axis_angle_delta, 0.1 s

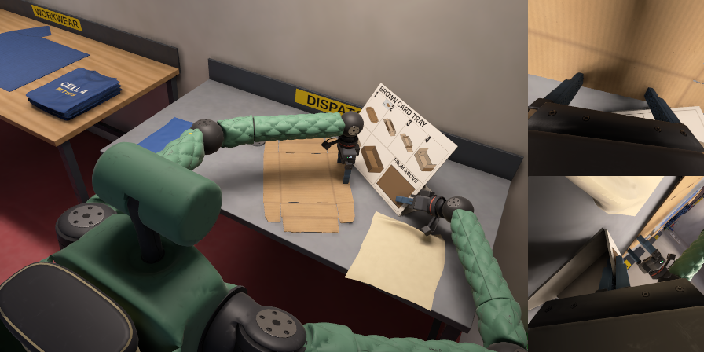R 900 -268 45, 26 86 -44, -73 47 50, 3. L 955 -28 23, 0 -1 -100, 81 58 -1, 110. Base. Camera -247 -439 1054, 64 41 -65, 55 -83 2

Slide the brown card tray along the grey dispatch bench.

right position: 0.1 -0.2 -0.1; rotation: -0.07 -0.87 -0.48 0.7; gripper: 0.0
left position: 0.0 0.4 -0.4; rotation: 0.31 0.00 -0.95 1.9; gripper: 11.0
base: 0.0 0.0 0.0
